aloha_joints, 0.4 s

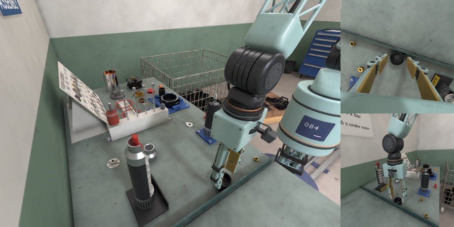R joints 18 42 105 0 32 81, 752 -239 59, 0 0 -100, 99 -17 0, 73. Torso joints 144. Base. Camera 1116 -163 508, -64 -53 -55, -63 78 -1
[0.319, 0.741, 1.839, -0.001, 0.562, 1.422, 0.42, 0.144, 0.000, 0.000, 0.000]

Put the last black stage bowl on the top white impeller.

[0.319, 0.768, 1.845, -0.001, 0.528, 1.422, 0.42, 0.144, 0.000, 0.000, 0.000]
